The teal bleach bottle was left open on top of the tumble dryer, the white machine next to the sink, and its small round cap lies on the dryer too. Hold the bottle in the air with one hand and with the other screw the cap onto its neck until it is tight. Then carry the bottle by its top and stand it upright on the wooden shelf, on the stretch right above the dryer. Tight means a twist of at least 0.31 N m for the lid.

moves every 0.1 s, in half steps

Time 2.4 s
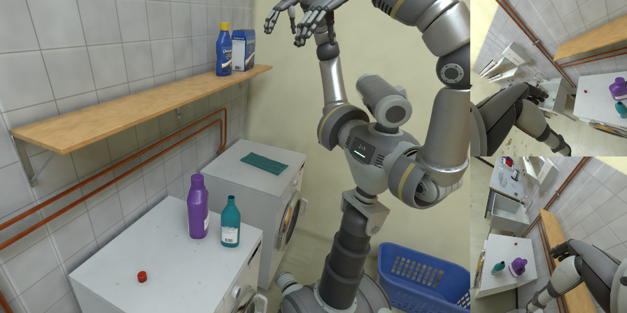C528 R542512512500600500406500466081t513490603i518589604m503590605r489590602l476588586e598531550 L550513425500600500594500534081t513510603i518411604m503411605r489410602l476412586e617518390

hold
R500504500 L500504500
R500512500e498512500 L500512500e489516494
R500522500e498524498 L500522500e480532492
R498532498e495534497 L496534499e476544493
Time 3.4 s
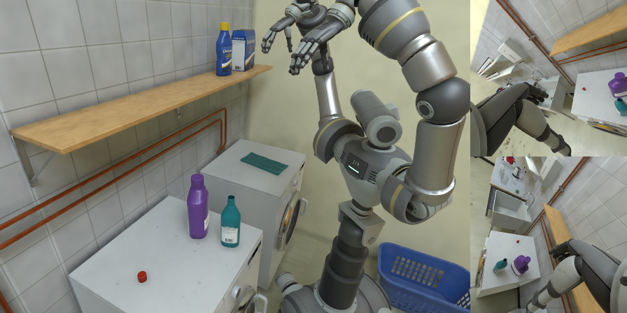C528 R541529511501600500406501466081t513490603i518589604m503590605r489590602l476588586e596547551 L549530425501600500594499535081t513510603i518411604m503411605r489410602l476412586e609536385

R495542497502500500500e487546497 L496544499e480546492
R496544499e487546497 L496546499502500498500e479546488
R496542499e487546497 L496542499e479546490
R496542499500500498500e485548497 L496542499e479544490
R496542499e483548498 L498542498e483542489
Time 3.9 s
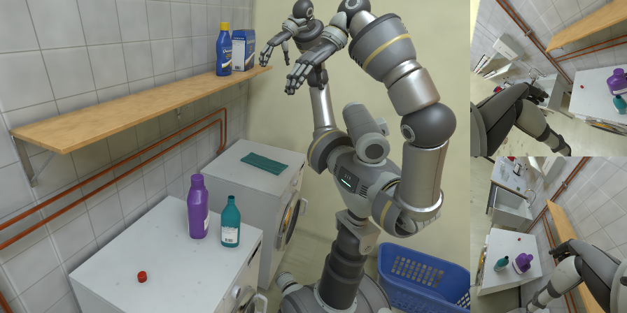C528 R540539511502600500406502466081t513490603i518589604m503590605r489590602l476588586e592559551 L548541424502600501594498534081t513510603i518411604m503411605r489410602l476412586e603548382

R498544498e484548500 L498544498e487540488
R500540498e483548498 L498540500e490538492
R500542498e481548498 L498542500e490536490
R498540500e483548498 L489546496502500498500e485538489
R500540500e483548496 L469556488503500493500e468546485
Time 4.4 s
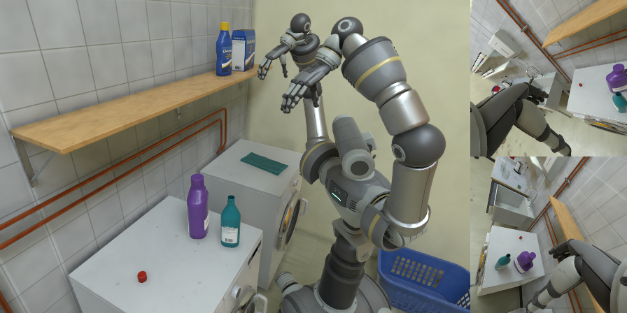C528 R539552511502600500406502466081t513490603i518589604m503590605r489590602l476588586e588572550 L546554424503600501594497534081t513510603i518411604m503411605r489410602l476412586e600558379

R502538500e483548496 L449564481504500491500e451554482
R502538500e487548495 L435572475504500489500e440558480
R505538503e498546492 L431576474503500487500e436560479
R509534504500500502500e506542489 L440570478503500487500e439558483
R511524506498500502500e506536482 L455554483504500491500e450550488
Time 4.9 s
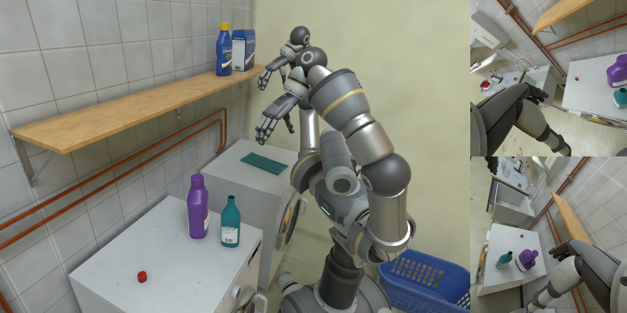C528 R540561511501600500406501466081t513490603i518589604m503590605r489590602l476588586e586585548 L531571418513599504593487534081t513510603i518411604m503411605r489410602l476412586e585574374

R513512505e508524488 L473530490503500495500e470532492
R513502503500500502500e509508496 L491512496
R509498502500500502500
hold
hold
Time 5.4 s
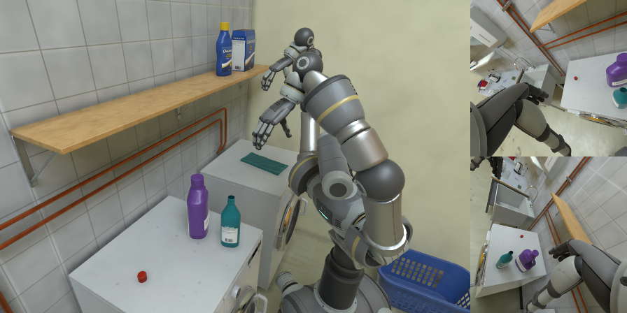C528 R543562512500600500406499465081t513490603i518589604m503590605r489590602l476588586e588588547 L529575417514599505593485534081t513510603i518411604m503411605r489410602l476412586e581577373

hold
R498502498
Rr500496501
R502500502i501500500m501500500r500476499l501487505
Ri502500500r501449481l504461502
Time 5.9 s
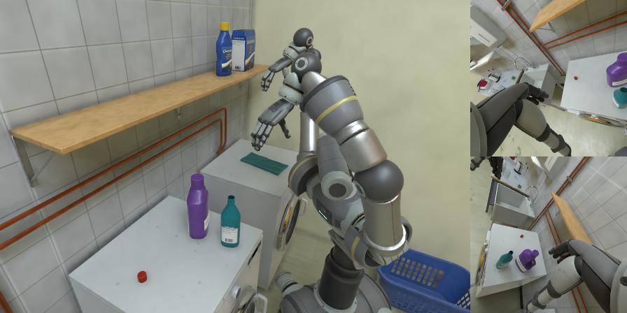C528 R543562512500600500406500465081t513490603i518589604m504590605r489575603l477580589e587588547 L528575417515599505593484534081t513510603i518411604m503411605r489410602l476412586e581577373

Rm502500500r502450459l506447481
Rr503471456l505460461
Rr502493471l503483465
hold
Rl500501494
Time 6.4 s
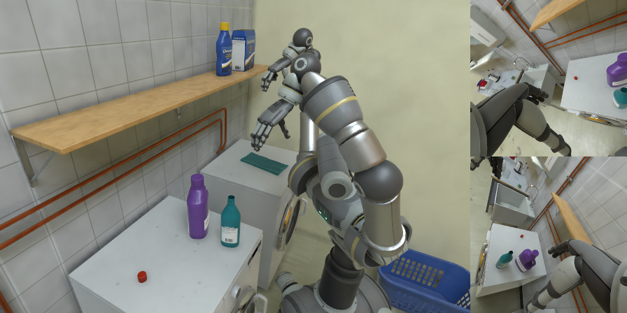C528 R542562512500600500406500465081t513489603i520589604m505590605r492534556l482532553e587588547 L528575417515599506593484534081t513510603i518411604m503411605r489410602l476412586e581577373

Rr500500499 Li500499500
Lt500505498i500494497m500497498r500499500
Lt500512494i500489494m500490495r500494497l500497498
Rl500500499 Lt498516490i500482488m500484490r500488493l499492495
Lt500516487i500480486m500483488r500486491l498486488
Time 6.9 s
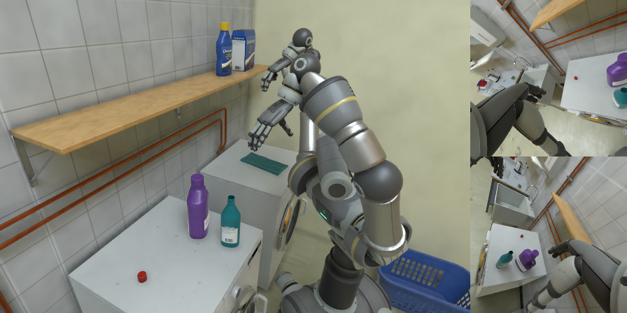C528 R542562512500600500406500465081t513489603i520589604m505590605r492534556l482533550e587588547 L528575417515599506593484534081t512523596i518398598m503399598r489402598l476407583e581578373

Lt500510491i500489490r500486489l498486486
Lt501505495i500495494m500493494
Li500499498m500497498r500494495l499495494
Lt500501499m500499499l499497497
R496506499t500503501i500495501m500497500 L496508501502502500500l499498497
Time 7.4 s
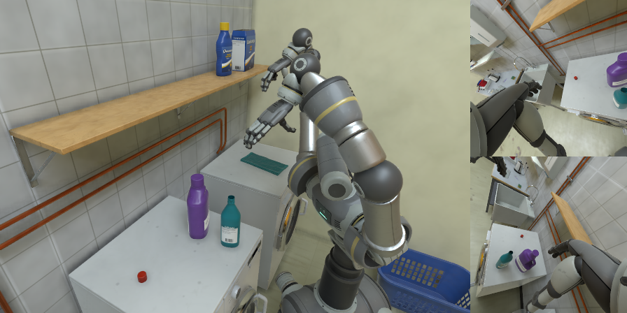C528 R542562512500600500406500465081t513489603i520589604m505590605r492534556l482533550e587588547 L528575417515599506593484534081t513531589i518390589m503389591r489389588l474395570e581578373

R485518499500498500500t500506501i500491501m500494500 L488526501511502502500
R473534498500496500500t500509501i500489501m500491500 L477548499521502504500
R462548496500494500500t500510500i500490500m500490500 L469568499530504506500
R456556495500494500500t500507500i500496500m500490500 L465580499534506507500l500500501
R456558497500494500500t500504500i500496500m500495500 L467584501536506506500l500499500
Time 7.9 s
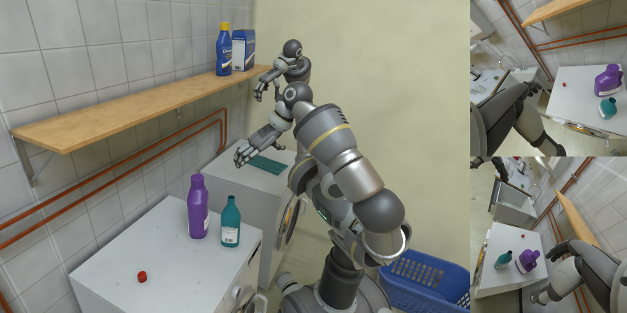C528 R534574511500600500408500462062t513501604i520575605m505576605r492534556l482533550e583594553 L521591418511595528595481526081t513531589i518390589m503389591r489389588l474395569e577587359

R458558497500494500500t500504500i500499500m500499500 L472584504536506506500e490560428
R458560497500494500500t500517500i500492500m500494500r500500499l501500499 L474584504534506507500
R456560497500494500500t500502500i500499500m500498500r499500500l501500500 L475586506534506507500
R454560498500494498500t500499500 L477588507536506506500
R454558498500494498500 L479590509536506504500l500499499
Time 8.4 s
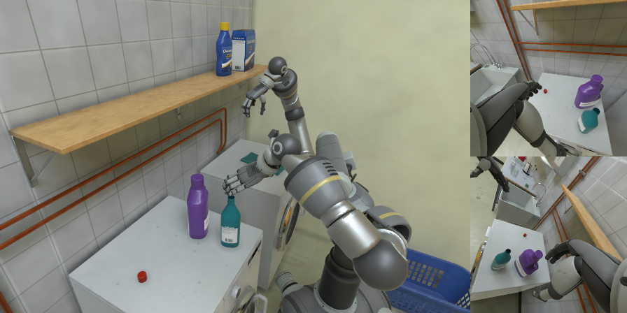C528 R522590510501600500410501456053t513507605i520572606m505573605r491534555l482533550e575604560 L514614420508582556597480514081t513531589i518390589m503389591r489389588l474395571e575605341

R456558497500494500500 L483590508536506504500e503578448
R458560497500494500500r501500500 L486590509534506507500
R458560497500494500500 L488590511534504507500
R458562497500494500500 L491590514536504506500
R460562496500494500500 L493590514536506506500
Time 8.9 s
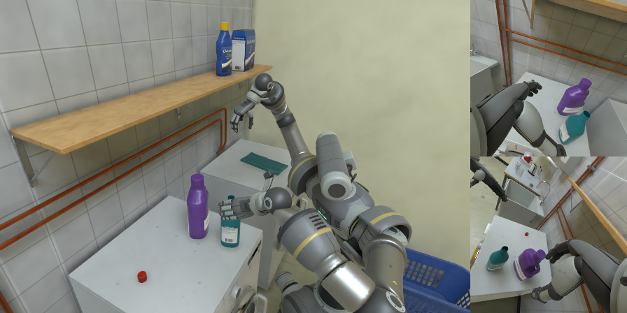C528 R511606509501600500413501451055t513506605i520573605m505573605r492534556l482533550e567615565 L511637424508560579598483503081t513531589i518390589m503389591r489389588l474395569e576627329

R465562498500492500500 L493590516534506507500e509580476
R467564497500492500500 L494590518534506507500e507578484
R469566497500494500500 L493590522536506506500e500584490
R471568496500494500500 L490590527536506506500e494588499
R472568496500494500500 L488588529536506506500e490588508
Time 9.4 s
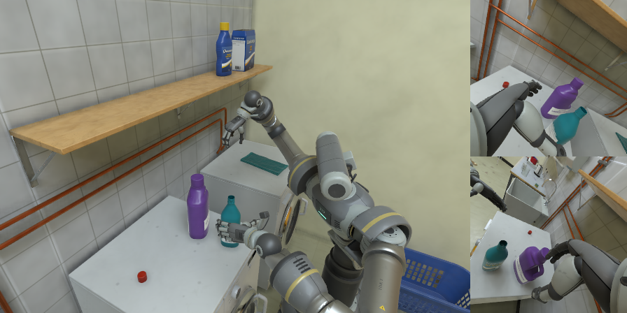C528 R502623508501600500416500446055t513506605i520573605m505573605r492534556l482533550e557630567 L508660431510532594599490493081t513531589i518390589m503389591r489389588l474395569e576649325

R475568497500494500500 L487582536534504507500
R479566496502494500500 L486580540534504505500
R481562496502494500500 L484570538530506506500
R485556495500494500500e456584479 L484562538528504506500e496638548
R487554497500494500500e478568484 L483558543524502505500
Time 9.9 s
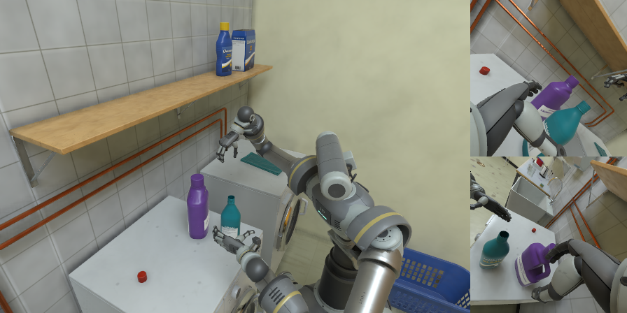C528 R497640507501600500419500442055t513506605i520573605m505573605r492534556l482533550e544654564 L505678441513505599599497487081t513531589i518390589m503389591r489389588l474395569e572677334

R489556496e499554494 L482556547515502503500
R491548498500496500500e508540498 L483548545509502502500
R494538499500496500500e510524500 L487536536
R498522498e509512502 L493522522
hold
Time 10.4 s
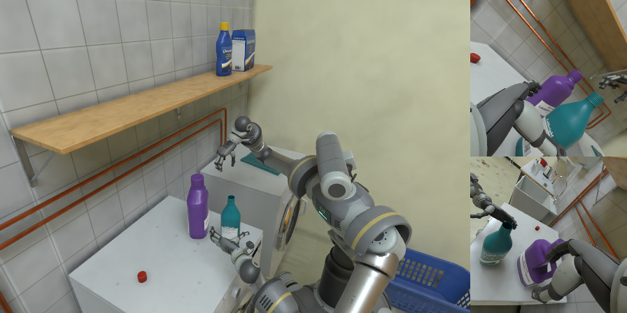C528 R495650507501600500420501439055t513506605i520573605m505573605r492534556l482533550e545663563 L501688450514499599599500486081t513531589i518390589m503389591r489389588l474395569e572697347

hold
hold
hold
L495504513
L490510529
L491514545500498500500
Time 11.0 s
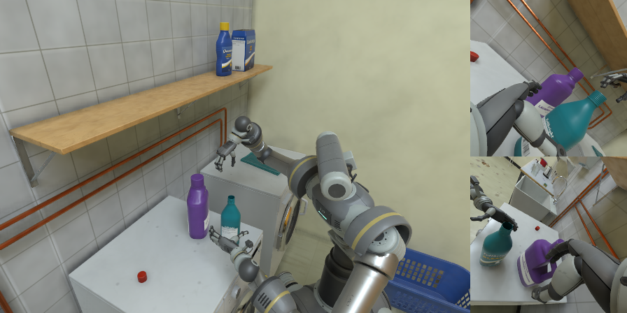C528 R495649507501600500420501440055t513506605i520573605m505573605r492534556l482533550e545663563 L500689453514500599599500486081t513531589i518390589m503389591r489389588l474395569e570697349

L496514556
L501510561e433432513
L505510558t500499502i500502502m500502502r500502502l501502502e430418515
L504508544t500498502i500500501m500500501r500504503l501503504e447436518
L503508532t500492505i500504503m500503501e467466518
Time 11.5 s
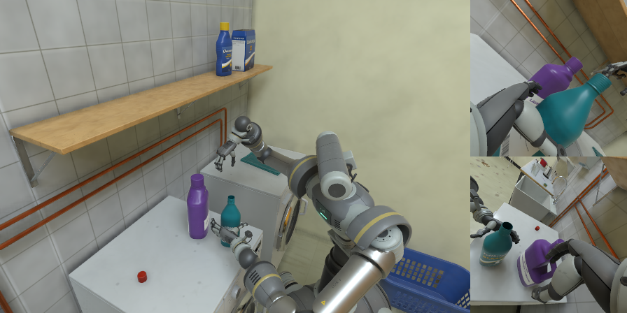C528 R495649507501600500420501439055t513506605i520573605m505573605r492534556l482533550e545663563 L501691468514499599599500486081t513530590i518391591m503390592r489391590l475396572e555683354

L501504516498500500500t500499500i500501501m500501501r500502501l500499500e482486510
Lt500498502i500502502l500500501e495494503
Lt500488507i500508504m500505502
Lt500502499i500501501m500501501r500501501l501502502
Lt500501500i500503502m500504503r500504504l501503504
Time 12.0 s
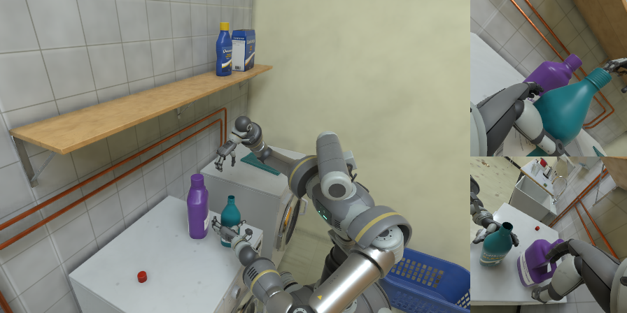C528 R495649507501600500420501440055t513506605i520573605m505573605r492534556l482533550e545663563 L501692470514500599599500486081t512522596i518397594m503394593r489393591l475398573e553681355

L498502500t500503499i500502502m500503503
Li500504503m500504503r500505504l501504504
Lt500497502i500504503m500504503r500506504l500505505
Lt500497502i500504503m500504503r500507504l500505504
Lt500497502i500504503m500504503r500506504l500505504
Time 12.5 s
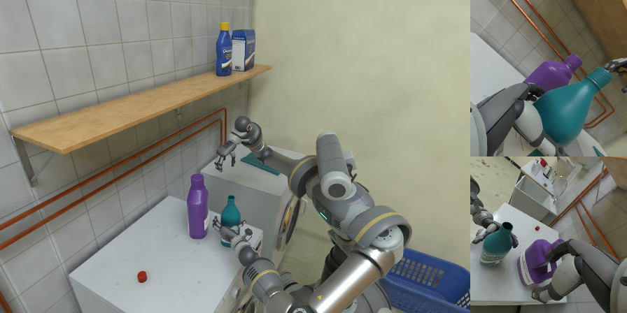C528 R495649507501600500420501439055t513506605i520573605m505573605r492534556l482533550e545663563 L501692470514500599599500486081t513523596i518400598m503399598r490401597l476405581e553681355

Lt500497502i500504503m500504503r500506503l500504503
Lt500497502i500505503m500504503r500506503l500504503
Lt500496502i500506503m500505503r500506503l500505503
Lt500496502i500506503m500505503r500505502l500505503
Lt500496502m500505503r500505501
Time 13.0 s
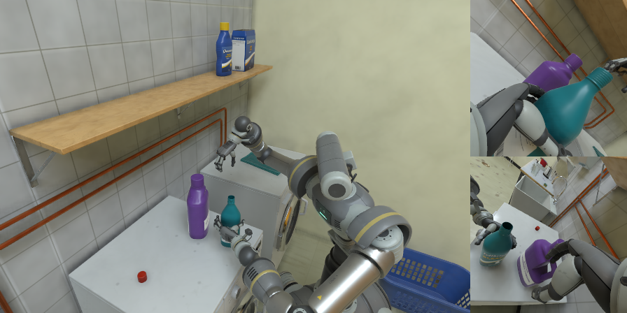C528 R495649507501600500420501439055t513506605i520573605m505573605r492534556l482533550e545663563 L501692470514500599599500486081t513517599i517408602m503406603r490410602l477412586e553682355

Lt500496502i500504502m500505502r500505500l500501501
Lt500496503i500503502m500505502r500505500
Lt500496503m500505501r500505500l500501501
Lt500496502i500503501m500504500r500505500l500502501
Lt500499501m500505500r500501500l500503502
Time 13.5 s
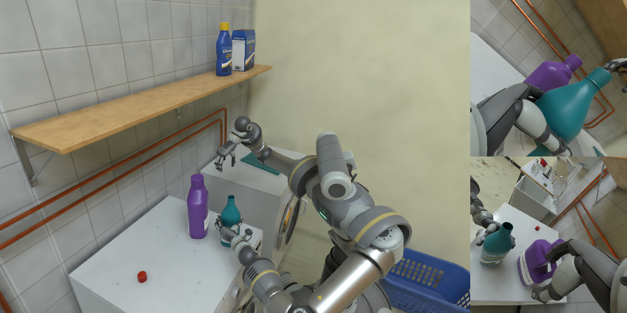C528 R495649507501600500420501439055t513506605i520573605m505573605r492534556l482533550e545663563 L501692470514500599599500486081t512514602i517412605m503413605r490416602l477414587e553682355

Li500498500m500505500
Lm500505500l500501500
Lt500493502i500504501m500501500l500502501
Lt501474506i500516504m500505501r500503501l500503501
Lt501455504i500524503m500510500r500506501
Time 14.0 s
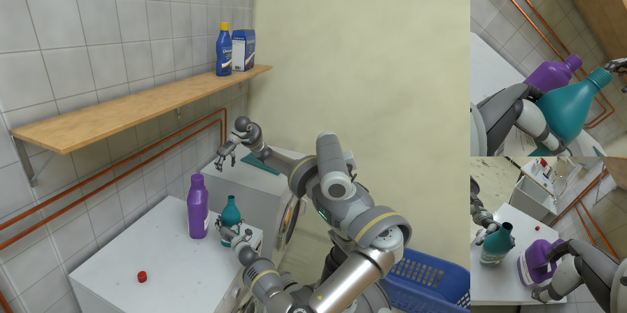C528 R495649507501600500420501439055t513506605i520573605m505573605r492534556l482533550e545663563 L501692470513500599599500487081t512515601i517413605m503416605r490416602l477418589e553682355

Lt502444500i499529502m500514499r500507501l500503501
Li499528502l500501501
Li499529502m500513500r500507500
Li500528502
Li500528502l500503501
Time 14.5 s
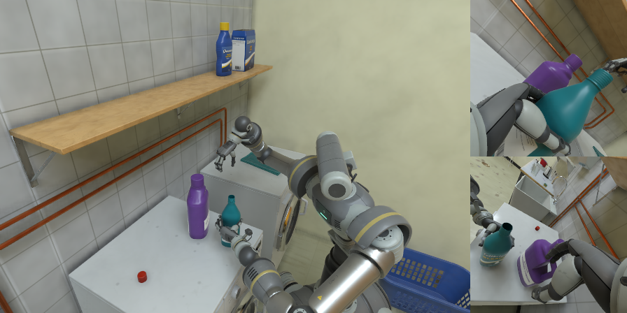C528 R495649507501600500420501439055t513506605i520573605m505573605r492534556l482533550e545663563 L501692470513500599599500487078t513508604i517417606m503420606r489420603l477420590e553682355

Li499527501r500507500l500502501
Re493508495 Lt501450498i499527501l500499500
Re485514489
Re482518485 Li500527501r501507500l500501500
R498502492e480512484 L500498500
